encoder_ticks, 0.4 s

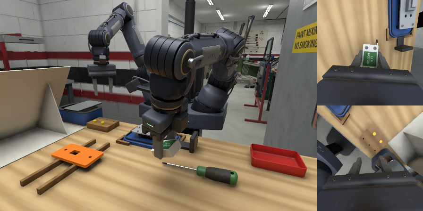R joints 22 6 22 114 -26 62 -37, 368 -268 1033, 0 0 -100, 77 -64 0, 52. L joints -4 67 10 32 -19 99 -89, 616 128 979, -28 -13 -95, -94 22 24, 43. Torso joints 539. Base. Camera 982 274 1198, -88 -39 -28, -41 91 1
2293,2120,2300,3347,1757,2757,1624,52,1998,2815,2164,2410,1836,3175,1032,43,539,0,0,2048

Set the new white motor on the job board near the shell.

2293,2120,2300,3347,1757,2757,1624,52,1978,2877,2263,2365,1873,3257,734,33,539,0,0,2048
